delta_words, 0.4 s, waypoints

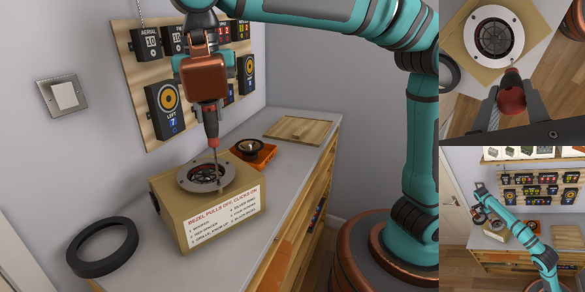R -36 161 453, 0 100 0, 100 0 4, 30. Camera 1301, -5 46 89, 99 10 0

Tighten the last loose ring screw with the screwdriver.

R right 1 down 4 near 1 tipaway 1 cw 62 close 9
